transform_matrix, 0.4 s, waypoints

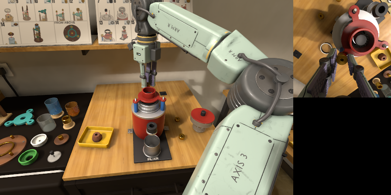R 727 -13 208, -1 -1 -100, -75 66 0, 23. Base. Head -1 35. Camera 244 -2 475, 82 -1 -57, -2 -100 0
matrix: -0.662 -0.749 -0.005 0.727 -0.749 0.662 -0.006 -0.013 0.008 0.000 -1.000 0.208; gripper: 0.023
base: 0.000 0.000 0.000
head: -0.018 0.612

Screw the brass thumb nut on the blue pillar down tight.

matrix: -0.999 0.045 -0.001 0.728 0.045 0.999 -0.002 -0.013 0.000 -0.002 -1.000 0.208; gripper: 0.014
head: -0.020 0.611
